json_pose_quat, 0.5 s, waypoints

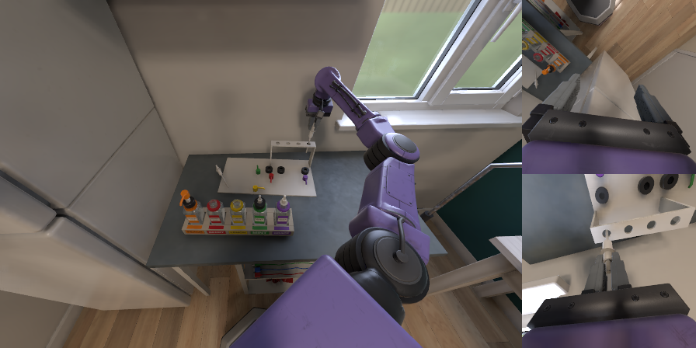R 521 -660 239, 17 -13 -98, 65 76 1, 13. L 379 249 534, 0 0 -100, 0 100 0, 94. Base. Head -38 46. Camera 113 -50 653, 55 -43 -72, -61 -79 0
{"right": {"position": [0.521, -0.660, 0.239], "rotation": [0.101, 0.344, 0.933, -0.033], "gripper": 0.013}, "left": {"position": [0.379, 0.249, 0.534], "rotation": [0.001, 0.000, 1.000, 0.001], "gripper": 0.094}, "base": [0.000, 0.000, 0.000], "head": [-0.661, 0.804]}

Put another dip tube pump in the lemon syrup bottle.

{"right": {"position": [0.509, -0.584, 0.340], "rotation": [0.099, 0.343, 0.933, -0.036], "gripper": 0.000}, "left": {"position": [0.379, 0.250, 0.534]}}
